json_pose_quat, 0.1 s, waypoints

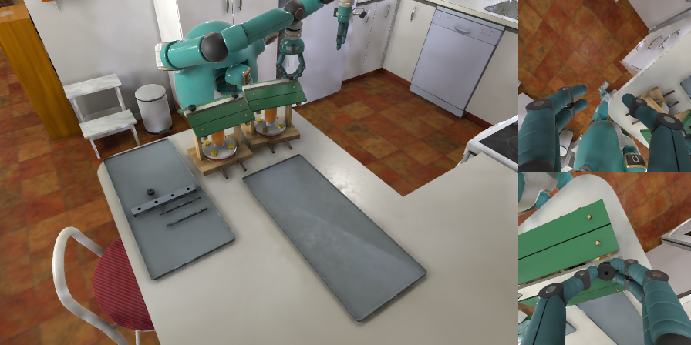R 375 125 263, 0 0 -100, 50 86 0, 16, tips 0 -17 144, 12 16 146, -12 18 146. L 344 399 318, 0 0 -100, 65 -76 0, 50, tips 0 34 146, 12 -33 146, -12 -33 146. Base. Camera 1319 -614 874, -61 39 -69, 53 85 0
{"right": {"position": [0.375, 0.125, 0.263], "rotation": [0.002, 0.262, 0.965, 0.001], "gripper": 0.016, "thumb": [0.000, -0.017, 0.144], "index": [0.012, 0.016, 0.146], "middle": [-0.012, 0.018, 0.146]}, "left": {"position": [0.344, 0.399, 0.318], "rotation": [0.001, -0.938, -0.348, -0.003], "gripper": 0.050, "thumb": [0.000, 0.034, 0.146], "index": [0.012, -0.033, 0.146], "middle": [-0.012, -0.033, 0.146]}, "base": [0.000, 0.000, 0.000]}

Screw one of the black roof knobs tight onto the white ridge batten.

{"right": {"position": [0.374, 0.126, 0.259], "rotation": [0.003, 0.514, 0.858, -0.001], "gripper": 0.002, "thumb": [0.000, 0.006, 0.133], "index": [0.012, -0.001, 0.139], "middle": [-0.012, -0.002, 0.138]}, "left": {"position": [0.344, 0.399, 0.317], "rotation": [0.002, -0.939, -0.343, -0.002], "middle": [-0.012, -0.032, 0.146]}, "base": [0.000, 0.000, 0.001]}
